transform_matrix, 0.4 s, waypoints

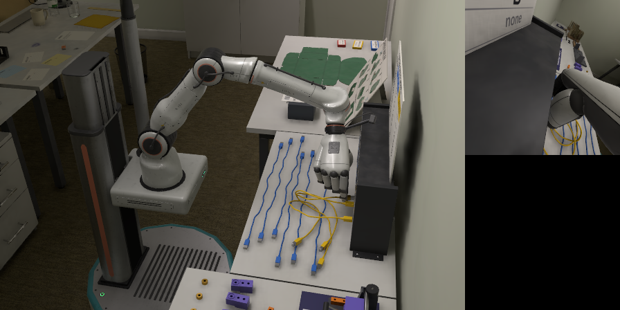R 727 -123 96, 17 -1 -99, -7 -100 -1, 0, tips 20 52 176, 23 80 177, 9 64 89, -15 61 80, -31 60 72. Base. Camera 720 -1508 1144, -21 81 -55, 97 23 -3
matrix: 0.982 -0.075 0.172 0.727 -0.075 -0.997 -0.006 -0.123 0.171 -0.007 -0.985 0.096; gripper: 0.000; thumb: 0.020 0.052 0.176; index: 0.023 0.080 0.177; middle: 0.009 0.064 0.089; ring: -0.015 0.061 0.080; little: -0.031 0.060 0.072
base: 0.000 0.000 0.000

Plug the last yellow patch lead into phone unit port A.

matrix: 0.982 -0.071 0.175 0.732 -0.071 -0.997 -0.006 -0.122 0.175 -0.006 -0.985 0.095; thumb: 0.025 0.068 0.170; index: 0.026 0.065 0.171; middle: 0.009 0.063 0.089; ring: -0.015 0.062 0.079; little: -0.030 0.059 0.072
